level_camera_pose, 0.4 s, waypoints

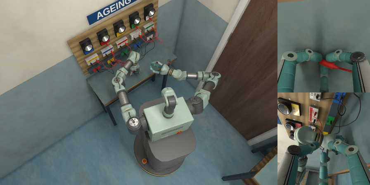R 67 1349 940, -89 0 45, -12 97 -23, 22, tips 0 -19 147, 17 9 147, -16 9 147. L -96 1500 958, -7 100 -4, -48 -6 -87, 11, tips 0 14 131, 12 -6 130, -13 -6 131. Base. Camera 2298, -3 89 45, 100 3 0
R517837485411500545488597477022t500500500i500500500m500500500 L476875490493600496452494413011t500500500i500500500m500500500 B500500500

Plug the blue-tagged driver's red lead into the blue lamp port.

R517837485411500545488597477023 L476874489485599491453485413021t500505500i503498500m497498500
